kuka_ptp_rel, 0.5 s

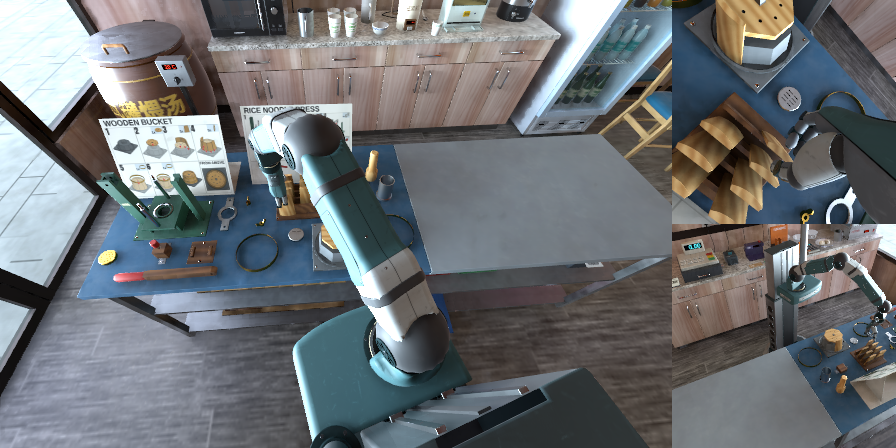R joints -13 53 75 52 -152, 669 115 130, 58 -15 -80, -77 20 -60, 11, tips 17 47 122, 22 72 100, 5 75 105. Torso joints 654. Base. Head -19 56. Camera 7 149 835, 53 -19 -82, -33 -94 0

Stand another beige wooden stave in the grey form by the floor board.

PTP_REL {A1 0.08, A2 3.06, A3 -0.34, A4 -2.75, A5 -0.08}
